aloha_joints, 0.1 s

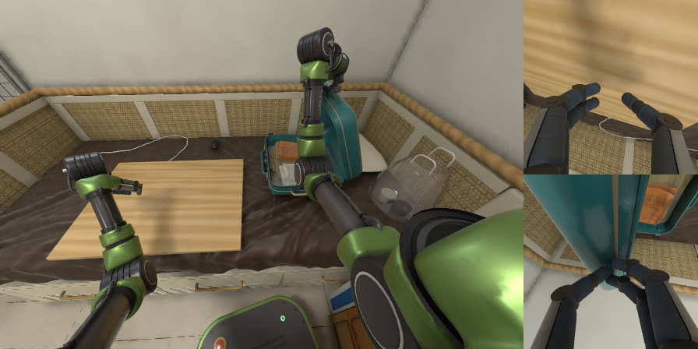R joints 12 64 91 -54 -102 -118, 704 -478 443, 52 -35 -78, 24 93 -26, 0, tips 0 -10 145, 12 11 146, -12 -1 144. L joints 12 37 95 -18 -102 -114, 692 339 140, 32 -29 -90, 23 95 -22, 30, tips 0 24 145, 12 -23 146, -12 -23 146. Torso joints 216. Base. Head -18 46. Camera 110 -22 701, 66 -22 -72, -31 -95 0
[0.216, 0.640, 1.664, -0.306, -1.780, -1.985, 0.24, 0.000, 0.024, 0.145, 0.012, -0.023, 0.146, -0.012, -0.023, 0.146, 0.217, 1.119, 1.580, -0.951, -1.779, -2.062, 0.00, 0.000, -0.010, 0.145, 0.012, 0.011, 0.146, -0.012, -0.001, 0.144, 0.216, 0.000, 0.000, 0.000, -0.313, 0.803]

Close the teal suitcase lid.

[0.214, 0.642, 1.665, -0.308, -1.783, -1.985, 0.24, 0.000, 0.025, 0.145, 0.012, -0.023, 0.146, -0.012, -0.023, 0.146, 0.139, 1.051, 1.599, -1.059, -1.729, -2.061, 0.00, 0.000, 0.000, 0.140, 0.012, 0.000, 0.143, -0.012, -0.004, 0.143, 0.215, 0.000, 0.000, 0.000, -0.313, 0.803]
